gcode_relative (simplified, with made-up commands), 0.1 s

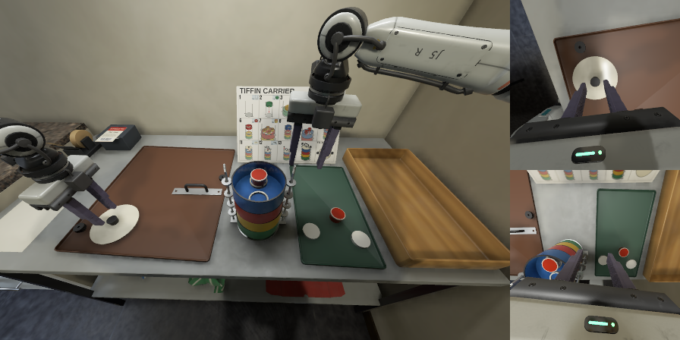R 480 -133 205, 0 0 -100, -18 -98 0, 60. L 409 434 68, 0 -1 -100, 100 -5 0, 42. Base. Head 0 45. Camera 151 0 501, 71 0 -71, 0 -100 0

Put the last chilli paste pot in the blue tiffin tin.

T1 G91 G1 X-6.4 Y-15.0 Z-15.9
